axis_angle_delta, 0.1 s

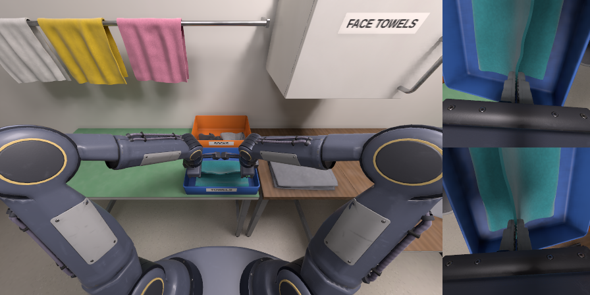R 447 -99 75, 27 0 -96, 96 -1 27, 3. L 447 104 75, 27 0 -96, -96 0 -27, 3. Base. Head 0 45. Camera 54 0 623, 71 0 -71, 0 -100 0

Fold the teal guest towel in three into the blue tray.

right position: -1.0 0.0 -1.1; rotation: 0.00 1.00 0.00 2.1; gripper: 0.0
left position: -1.0 0.0 -1.1; rotation: 0.00 1.00 0.00 2.1; gripper: 0.3
base: 0.0 0.0 0.0
